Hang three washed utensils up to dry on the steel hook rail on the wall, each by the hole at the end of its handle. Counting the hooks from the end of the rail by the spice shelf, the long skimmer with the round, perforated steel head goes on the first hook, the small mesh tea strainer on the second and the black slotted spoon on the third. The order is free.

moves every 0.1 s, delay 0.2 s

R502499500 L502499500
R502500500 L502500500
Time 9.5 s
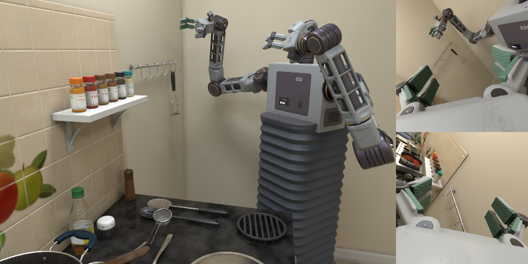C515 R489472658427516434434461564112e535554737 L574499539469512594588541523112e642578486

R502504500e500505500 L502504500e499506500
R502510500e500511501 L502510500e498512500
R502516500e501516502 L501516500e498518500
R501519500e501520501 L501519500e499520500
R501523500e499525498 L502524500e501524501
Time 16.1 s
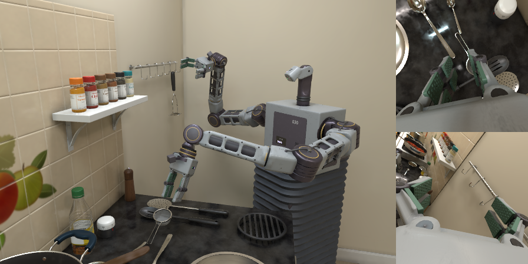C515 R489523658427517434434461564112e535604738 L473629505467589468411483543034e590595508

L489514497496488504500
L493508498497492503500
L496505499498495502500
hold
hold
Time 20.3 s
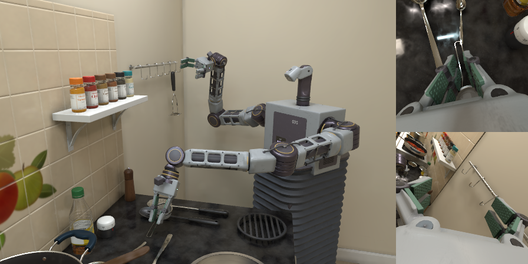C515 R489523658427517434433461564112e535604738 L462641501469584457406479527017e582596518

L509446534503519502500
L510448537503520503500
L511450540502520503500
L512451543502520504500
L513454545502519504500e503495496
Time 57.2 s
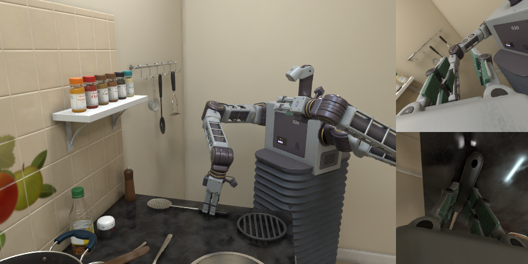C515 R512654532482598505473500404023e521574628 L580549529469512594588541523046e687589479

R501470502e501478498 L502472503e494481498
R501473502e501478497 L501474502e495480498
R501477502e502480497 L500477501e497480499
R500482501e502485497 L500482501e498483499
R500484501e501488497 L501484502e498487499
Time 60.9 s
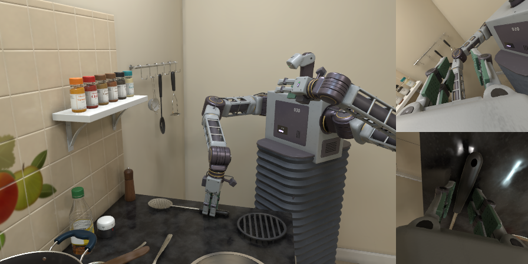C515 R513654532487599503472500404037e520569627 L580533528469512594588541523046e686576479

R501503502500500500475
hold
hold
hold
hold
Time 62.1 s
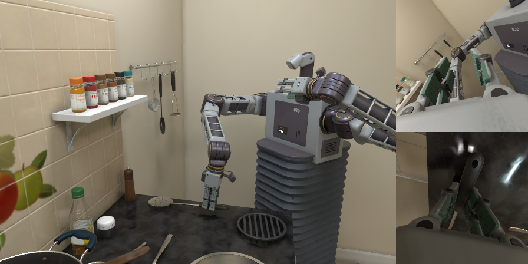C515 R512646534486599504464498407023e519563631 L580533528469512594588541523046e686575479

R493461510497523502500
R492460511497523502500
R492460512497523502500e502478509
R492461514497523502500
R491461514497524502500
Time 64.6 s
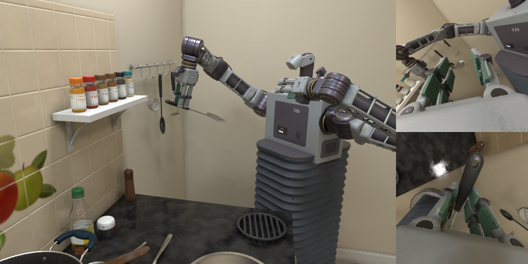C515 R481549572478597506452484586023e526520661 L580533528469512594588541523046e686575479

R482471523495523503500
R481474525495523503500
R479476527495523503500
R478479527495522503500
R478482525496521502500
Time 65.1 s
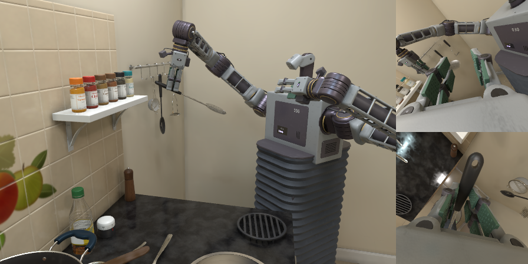C515 R471533584477597506494492600023e529516662 L580533528469512594588541523046e686575479

R480485524496518502500
R482490521497512502500
R483491520499506501500
R488494516500502500500
R493496511
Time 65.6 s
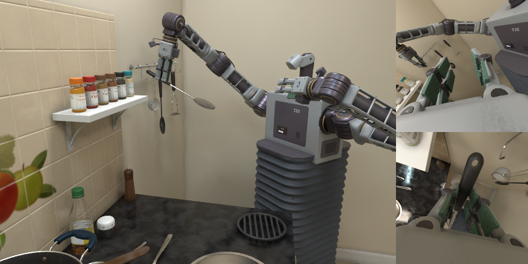C515 R459526596476597507526500597023e529516662 L580533528469512594588541523046e686575479

R497498506
hold
hold
hold
hold
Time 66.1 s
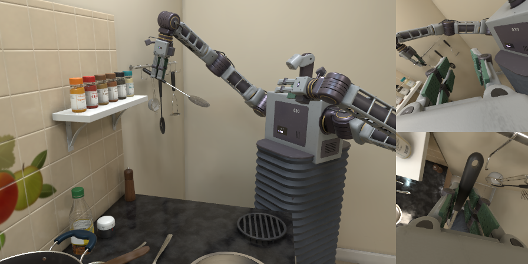C515 R456525599476597508527499596023e529517662 L580533528469512594588541523046e686575479

hold
R502499503
hold
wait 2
R501500505499500499500
R502501509498500497500
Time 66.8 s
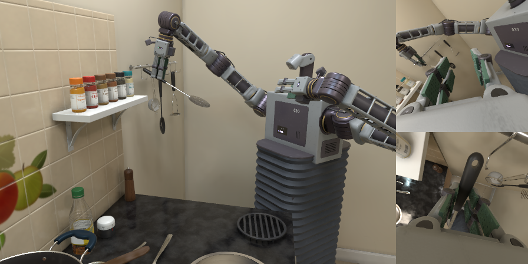C515 R456525599476597507527499596023e529516663 L580533528469512594588541523046e686575479

R502501514497500496500e498500508
R502502518497499495500
R502503518497499495500
R502504516498499496500
R502505510499499497500
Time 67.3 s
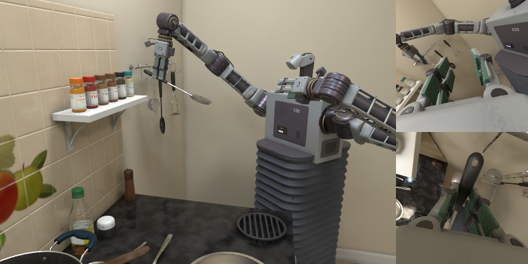C515 R457526606482598503526502597023e528517670 L580533529469512594588541523046e686575479

R501506505499500498500
R501507502
R501507502
R501507502500500501500
R500507503501500503500
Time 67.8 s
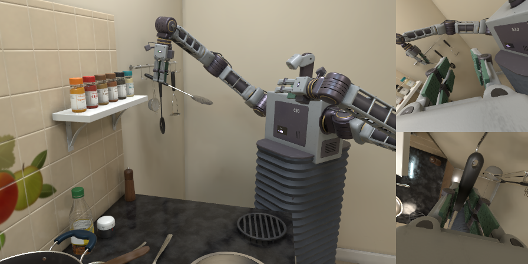C515 R457531608485599502525502597023e526518675 L580533528469512594588541523046e686575479

R499508503502500508500
R498510502503500512500
R498510503504500515500
R497509503504500516500
R496509503504500516500
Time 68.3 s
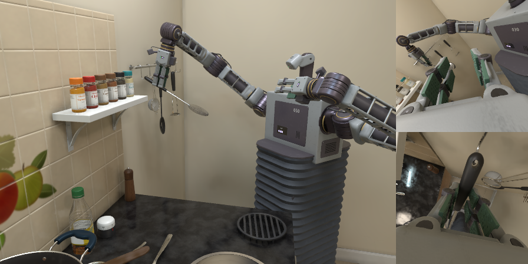C515 R456536608467594507525502597023e527518683 L580533528469512594588541523046e686575479

R494509503504500517500
R494508503505500517500
R493507504505501516500
R493507504505500516500
R493506504504500517500e504497505
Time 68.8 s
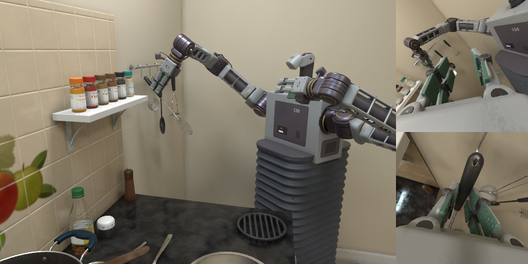C515 R452542609439578515525501597023e529518691 L580533529469512594588541523046e686575479

R492505504504500517500e503498503
R491504505505500517500e497504502
R490504505505500516500e492510502
R490504505504500516500e493509501
R490504504504500517500e492510500
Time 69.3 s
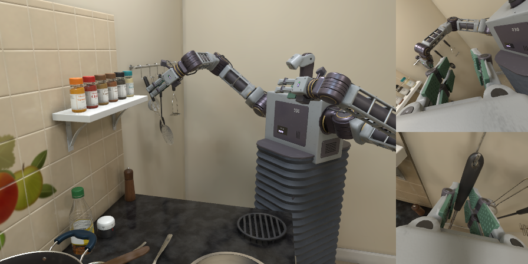C515 R447545611418553521524500597023e529519694 L580533528469512594588541523046e686575479

R491503504505500516500e490512499
R494502503504500512500e492509498
R497501503502500508500
hold
R500499502500500502500
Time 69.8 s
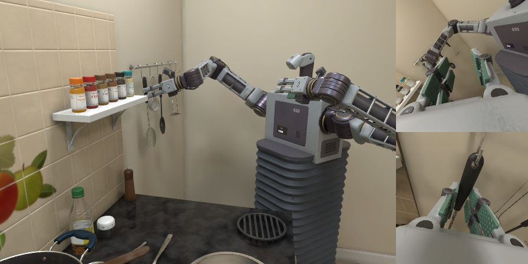C515 R443548612407530523524500597023e525523695 L580533528469512594588541523046e686575479

hold
hold
hold
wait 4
R500498502500500500523
hold
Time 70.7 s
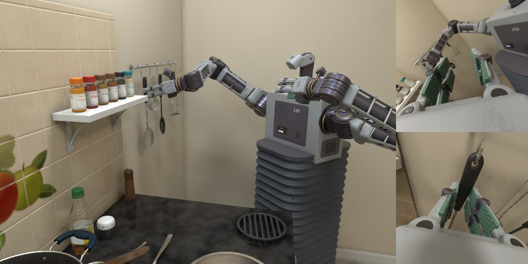C515 R443548612407528523524500597023e525523695 L580533528469512594588541523046e686575479

hold
R501499501
hold
hold
hold
hold
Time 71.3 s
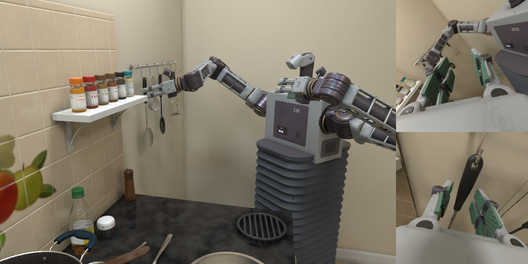C515 R442548612407528523524500597046e525523695 L580533528469512594588541523046e686575479

R506498501
R512498499
R522496496
R531496493
R538495491
R541495491e506490491
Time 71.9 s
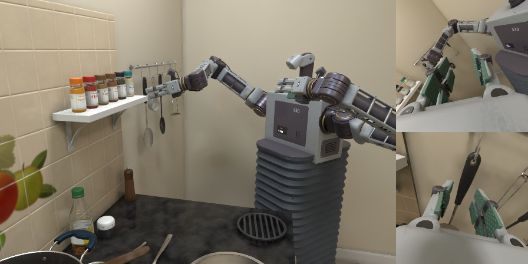C515 R451547610407528523524500597046e526522695 L580533529469512594588541523046e686575479

R539495492e507489490
R534495492
R525497495
R516499498
R507498500
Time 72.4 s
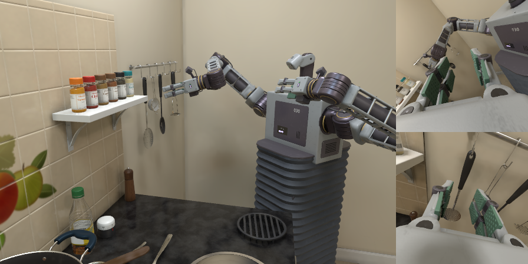C515 R470545605407528523524500597046e529517692 L580533528469512594588541523046e686575479

hold
R500499502
hold
hold
hold
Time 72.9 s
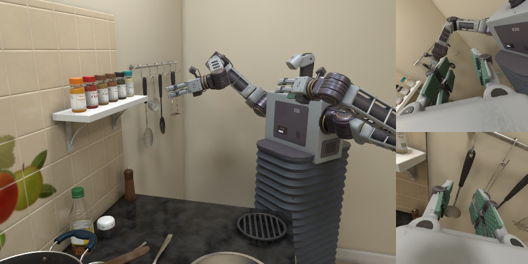C515 R471545604407528523524500597046e530517691 L580533528469512594588541523046e686575479

hold
hold
hold
hold
hold
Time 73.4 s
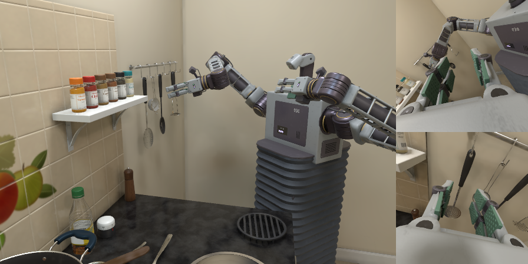C515 R471545604407528523524500597046e530517691 L580533528469512594588541523046e686575479

done
